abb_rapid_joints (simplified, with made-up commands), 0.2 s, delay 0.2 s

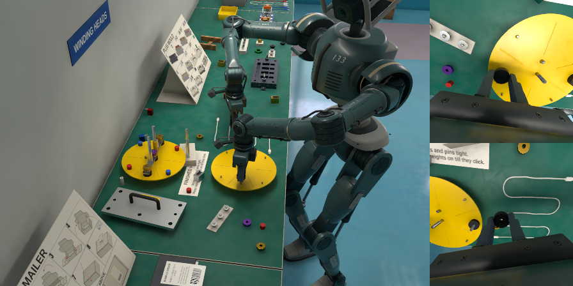R joints 88 44 -100 115 -96 79 -97, 398 -156 120, -1 1 -100, -20 -98 -1, 29. L joints 93 25 -113 90 -87 68 -152, 478 101 87, 0 0 -100, -59 -81 0, 31. Torso joints 422. Base. Camera 1008 1190 1135, -29 -74 -60, -93 37 0
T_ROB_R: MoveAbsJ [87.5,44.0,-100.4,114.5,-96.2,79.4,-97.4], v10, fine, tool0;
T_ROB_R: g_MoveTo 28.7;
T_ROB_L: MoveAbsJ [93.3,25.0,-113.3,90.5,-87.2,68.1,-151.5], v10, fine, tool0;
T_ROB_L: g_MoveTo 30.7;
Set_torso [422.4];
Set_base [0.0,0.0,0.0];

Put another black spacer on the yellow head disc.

T_ROB_R: MoveAbsJ [87.5,44.1,-100.4,114.6,-96.2,79.5,-97.3], v10, fine, tool0;
T_ROB_R: g_MoveTo 0.4;
T_ROB_L: MoveAbsJ [90.1,23.9,-114.4,88.4,-89.3,65.8,-151.6], v80, fine, tool0;
T_ROB_L: g_MoveTo 44.7;
Set_base [0.0,-0.2,0.0];
